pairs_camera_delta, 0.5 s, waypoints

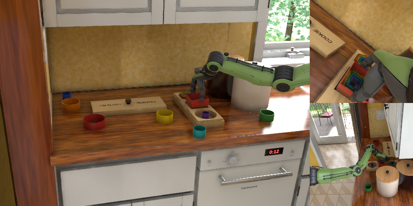R 196 -35 1695, -4 91 41, -33 -40 86, 79, tips 15 2 125, 23 97 127, 7 94 125, -10 43 55. Base. Camera 710, 2 -92 -39

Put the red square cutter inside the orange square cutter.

position x=-1 y=+24 z=+10 rotation rx=-0.2 ry=-0.3 rz=+0.1 grip=-15 thumb thumb_x=+0 thumb_y=+10 thumb_z=+0 index index_x=+0 index_y=-1 index_z=+0 middle middle_x=+0 middle_y=-8 middle_z=-1 ring ring_x=+0 ring_y=+0 ring_z=+0 | base forward=+0 left=+0 turn_left=+0.0
